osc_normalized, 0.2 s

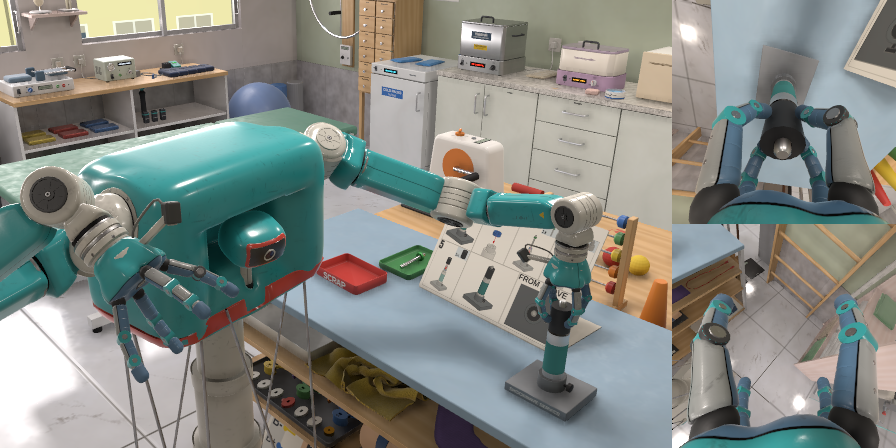R 351 -353 446, 74 20 -64, -2 -95 -31, 126, tips 0 -73 123, 72 0 123, 0 72 123, -72 0 123. L 545 395 186, 0 0 -100, -76 66 0, 39, tips 0 25 123, 27 0 123, 0 -27 123, -25 0 123. Base. Camera 906 -789 869, -56 73 -39, 79 61 0

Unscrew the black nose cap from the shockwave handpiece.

[0.000, 0.000, 0.000, 0.000, 0.000, 0.000, -1.00, 0.000, 0.000, 0.000, 0.000, 0.000, 0.000, 0.000, 0.000, 0.000, 0.000, 0.000, 0.000, 0.001, -0.002, 0.002, 0.000, 0.001, -0.407, 0.31, 0.000, 0.021, 0.002, 0.019, 0.000, 0.002, 0.000, -0.019, 0.002, -0.018, 0.000, 0.002, 0.000, 0.000, 0.000]
